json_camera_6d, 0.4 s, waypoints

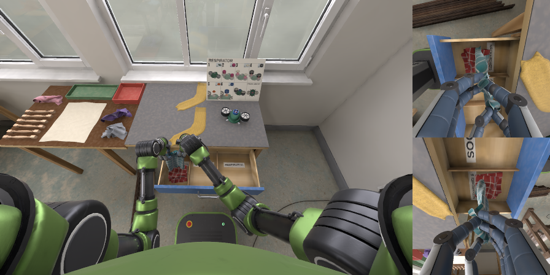R -147 86 829, -36 51 79, 6 85 -52, 0, tips 0 -8 144, 12 3 146, -12 3 147. L -216 104 830, 6 52 85, 14 -85 51, 0, tips 0 9 146, 12 -3 146, -12 -3 147. Base. Head 0 57. Camera 1601, 0 -54 -84
{"right": {"position": [-0.147, 0.086, 0.829], "rotation": [0.932, 0.134, 0.336, 0.064, 0.852, -0.519], "gripper": 0.000, "thumb": [0.000, -0.008, 0.144], "index": [0.012, 0.003, 0.146], "middle": [-0.012, 0.003, 0.147]}, "left": {"position": [-0.216, 0.104, 0.830], "rotation": [-0.988, -0.093, 0.124, 0.144, -0.850, 0.507], "gripper": 0.000, "thumb": [0.000, 0.009, 0.146], "index": [0.012, -0.003, 0.146], "middle": [-0.012, -0.003, 0.147]}, "base": [0.000, 0.000, 0.000], "head": [0.002, 0.999]}

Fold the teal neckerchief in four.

{"right": {"position": [-0.149, 0.110, 0.825], "rotation": [0.931, 0.143, 0.335, 0.065, 0.840, -0.539], "gripper": 0.000, "thumb": [0.000, 0.003, 0.139], "index": [0.012, -0.004, 0.142], "middle": [-0.012, -0.006, 0.142]}, "left": {"position": [-0.219, 0.126, 0.826], "rotation": [-0.988, -0.096, 0.118, 0.144, -0.839, 0.525], "gripper": 0.000, "thumb": [0.000, -0.020, 0.129], "index": [0.012, 0.017, 0.135], "middle": [-0.012, 0.018, 0.135]}, "base": [0.000, 0.000, 0.000], "head": [0.002, 0.999]}
